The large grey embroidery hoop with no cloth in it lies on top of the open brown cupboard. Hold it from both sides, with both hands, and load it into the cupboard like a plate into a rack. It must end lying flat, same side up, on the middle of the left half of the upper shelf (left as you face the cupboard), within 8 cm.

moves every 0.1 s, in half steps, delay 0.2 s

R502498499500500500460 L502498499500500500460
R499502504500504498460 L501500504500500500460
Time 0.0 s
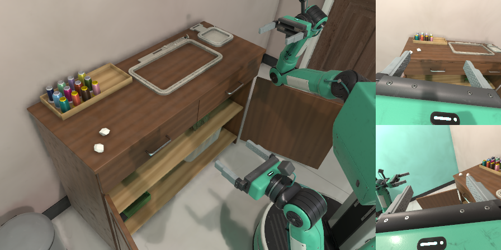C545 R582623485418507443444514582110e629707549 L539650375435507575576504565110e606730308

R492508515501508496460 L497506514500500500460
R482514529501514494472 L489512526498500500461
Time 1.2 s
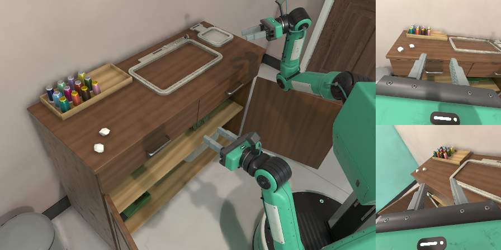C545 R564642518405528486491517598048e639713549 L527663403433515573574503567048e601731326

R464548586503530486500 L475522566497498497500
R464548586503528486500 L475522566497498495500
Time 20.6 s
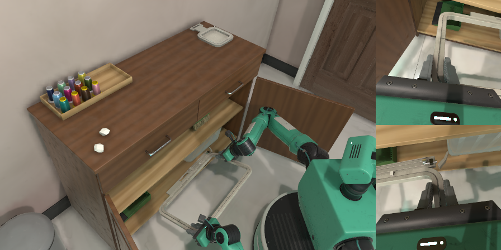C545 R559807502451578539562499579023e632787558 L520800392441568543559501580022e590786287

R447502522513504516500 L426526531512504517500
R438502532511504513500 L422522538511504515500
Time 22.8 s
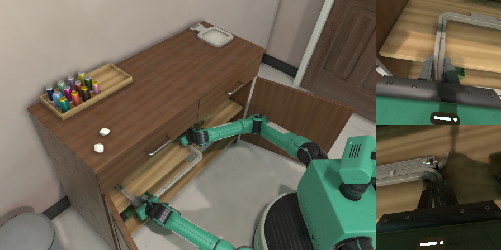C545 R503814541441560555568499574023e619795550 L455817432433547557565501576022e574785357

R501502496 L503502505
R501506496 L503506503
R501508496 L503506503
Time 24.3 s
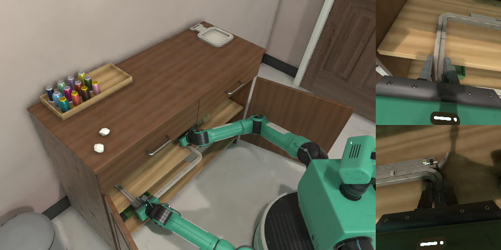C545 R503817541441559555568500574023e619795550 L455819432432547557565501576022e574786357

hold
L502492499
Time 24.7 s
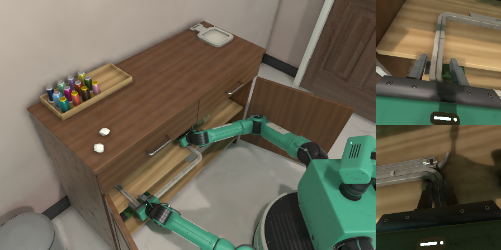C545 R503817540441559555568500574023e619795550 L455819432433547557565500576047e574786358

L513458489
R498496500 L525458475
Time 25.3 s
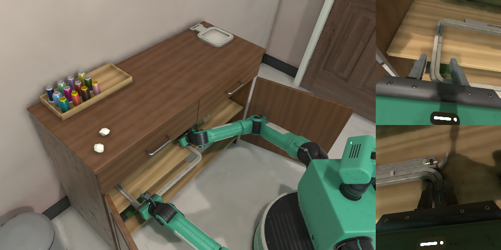C545 R501817541441560554567500574023e618796549 L461809428433547557565501576047e573785342

R438498507 L536498470
R430500507e448502462 L523500481
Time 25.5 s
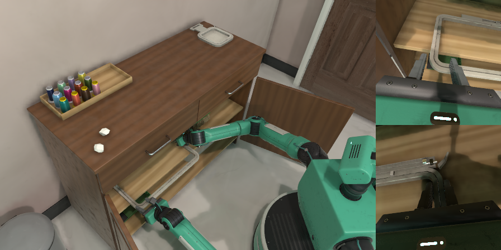C545 R497817541441560554567500574023e615797547 L467808422433547557565501576047e574787330

R430500509e445486465 L511498490
R434502508e449482466
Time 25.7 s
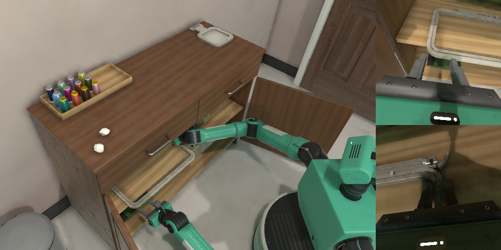C545 R491817542441560554568499574023e610798544 L471808419433547557565500576047e575788324

R443502506e454480470
R453502505e461480474
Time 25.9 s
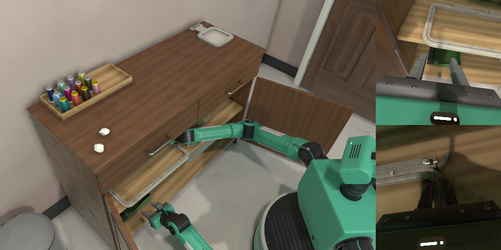C545 R483817543441560554568499574023e604796540 L472808418433547557565500576047e576788323

R468502504e472484481
R481502503e483490487
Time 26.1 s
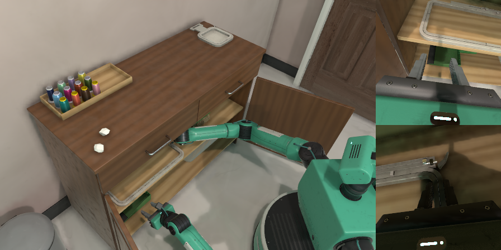C545 R477816544441560554568500574023e599794537 L472808418433547557565500576047e576788322

Re491496494
R498502500500500500500
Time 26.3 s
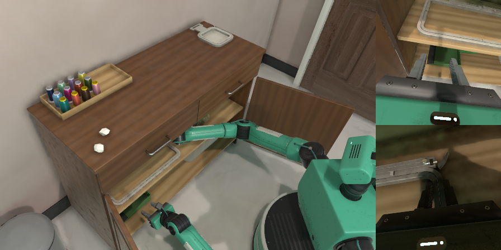C545 R473816544441560554568500574023e596792535 L472808417433547557565500576047e576788322

hold
hold
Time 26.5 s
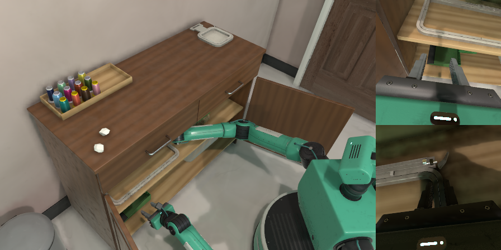C545 R471816545441560554567500574023e595791534 L472808418433547557565500576047e576788323

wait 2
L500500500
hold
L500498500
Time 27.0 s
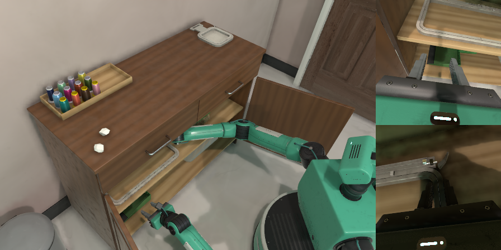C545 R471816545441560554567500574023e595791534 L472808418433547557565500576047e576788323

hold
hold
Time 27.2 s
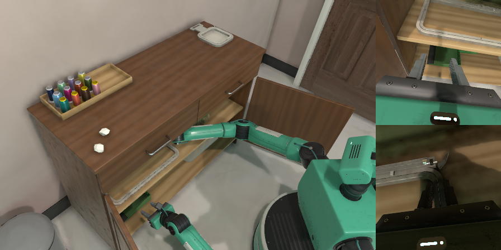C545 R471816545441560554567500574023e595791534 L472808418433547557565500576047e576788323

R500496498
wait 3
R502496500500500500525
R502498500
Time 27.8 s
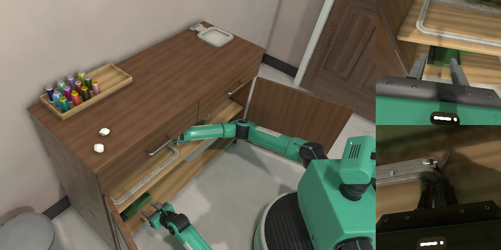C545 R471816545441560554567500574023e595791534 L472808418433547557565500576047e576788323

hold
hold
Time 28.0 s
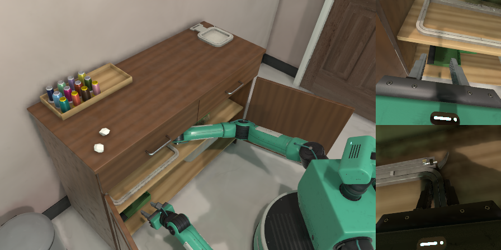C545 R471816545441560554567500574037e595791534 L472808418433547557565500576047e576788323

hold
R503490497
R505480495
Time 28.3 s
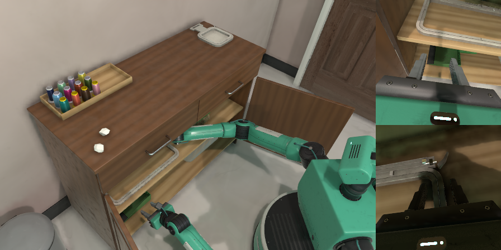C545 R471817545441560554567500574048e595791534 L472808418433547557565500576047e576788323

R513470489
R526464478
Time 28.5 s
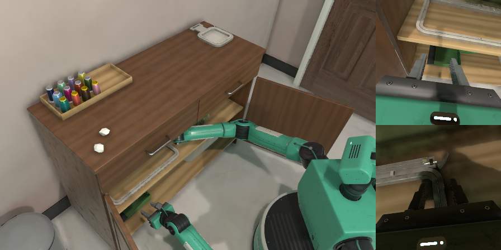C545 R471816544441560554567500574048e595791534 L472808418433547557565500576047e576788323

R545466462
R565472446
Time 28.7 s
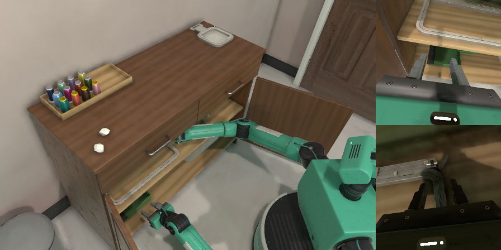C545 R473813543441560554567500574048e595790535 L472808418433547557565500576047e576788323

R576480435
R580486429
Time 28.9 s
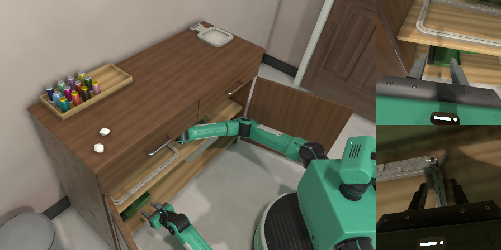C545 R479809538441560554567500574048e598789538 L472808418433547557565500576047e576788323

R580490427
R582494428
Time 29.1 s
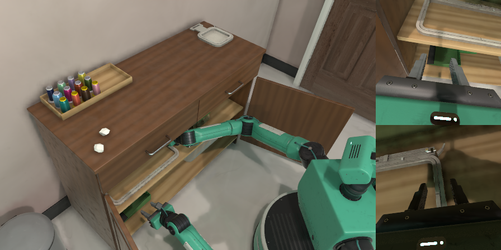C545 R487807531440559554567500574048e602790541 L472808418433547557565500576047e576788323

R582496430
R582498430
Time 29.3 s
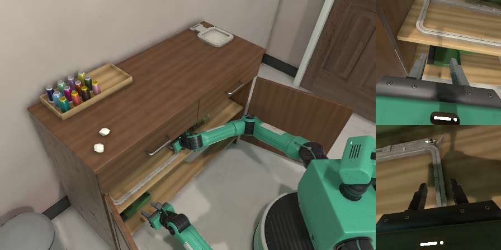C545 R496807523440559554567500574048e604790543 L472808418433547557565500576047e576788323

R574496436e505502503
R563498446e499488504
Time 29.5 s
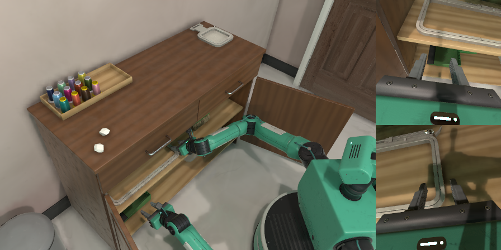C545 R504807515440559554567500574048e607791544 L472808418433547557565500576047e576788323

R548498458e497484503
R534498469e494484500
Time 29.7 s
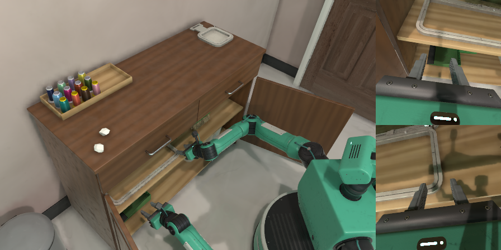C545 R512806509440559554567500574048e608791545 L472808418433547557565500576047e576788323

R521500483e496490501
hold
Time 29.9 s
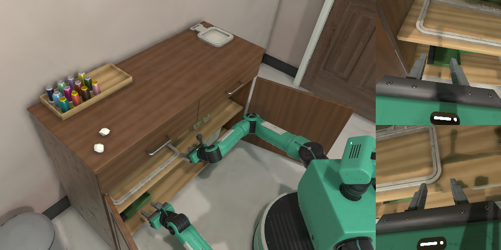C545 R516806505440559554567500574048e608789546 L472808418433547557565500576047e576788323

R502498499
hold
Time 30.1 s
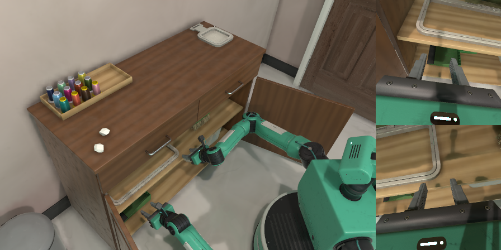C545 R518807503440559554567500574048e607788546 L472808418433547557565500576047e576788323

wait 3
R498498500
hold
R500498498
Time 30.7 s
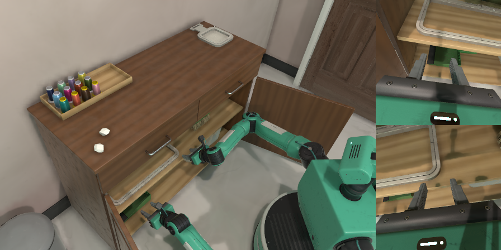C545 R518807503441559554567500574048e607788546 L472808418433547557565500576047e575788323

hold
hold
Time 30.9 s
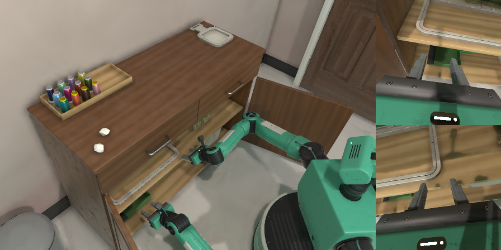C545 R518807503441559554567500574048e607788546 L472808418433547557565500576047e575788323

hold
hold
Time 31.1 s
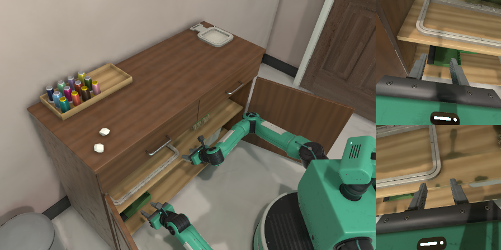C545 R518807503441559554567500574048e607788546 L472808418433547557565500576047e575788323

hold
hold
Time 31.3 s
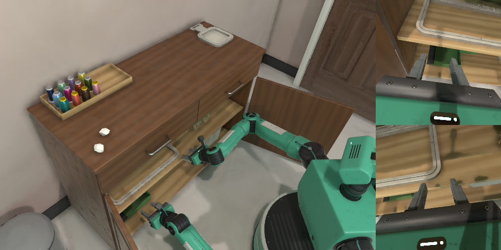C545 R518807503441559554567500574048e607788546 L472808418433547557565500576047e575788323

hold
hold
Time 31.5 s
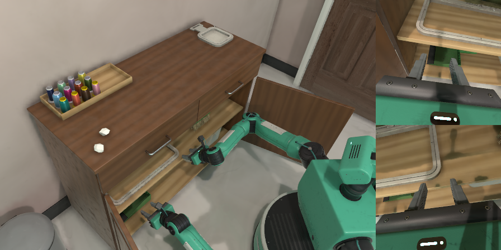C545 R518807503441559554567500574048e607788546 L472808418433547557565500576047e575788323

done
